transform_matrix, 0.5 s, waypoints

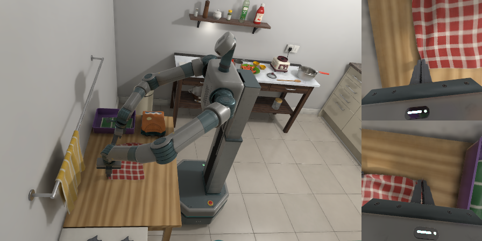R 701 106 24, 30 13 -94, 5 -99 -13, 5. L 692 340 21, 11 -20 -97, -99 -9 -9, 2. Base. Camera 486 1224 1238, -14 -75 -65, -99 7 13
right matrix: 0.952 0.051 0.301 0.701 0.010 -0.991 0.135 0.106 0.305 -0.125 -0.944 0.024; gripper: 0.005
left matrix: 0.066 -0.992 0.105 0.692 -0.977 -0.086 -0.197 0.340 0.205 -0.090 -0.975 0.021; gripper: 0.002
base: 0.000 0.000 0.000

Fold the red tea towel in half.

right matrix: 0.951 0.051 0.303 0.702 0.010 -0.991 0.136 0.106 0.308 -0.126 -0.943 0.023; gripper: 0.007
left matrix: 0.066 -0.992 0.106 0.692 -0.976 -0.086 -0.198 0.340 0.205 -0.091 -0.974 0.020; gripper: 0.018
